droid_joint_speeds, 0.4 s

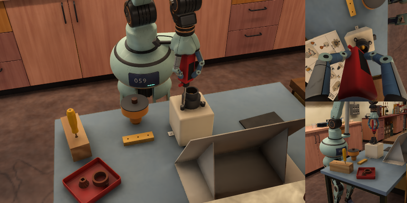R joints -18 9 102 -1 62 -125, 413 141 302, -2 2 -100, -81 59 3, 38, tips 0 -22 144, 16 21 145, -33 4 145. Torso joints 261. Base. Camera 1325 11 886, -79 2 -61, 4 100 -3

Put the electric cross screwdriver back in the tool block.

[0.00, -0.05, -0.05, 0.00, 0.11, 0.01, 0.84, 0.000, 0.000, 0.000, 0.005, -0.008, 0.001, 0.004, 0.007, 0.000, 0.000, 0.000, 0.000, 0.000]
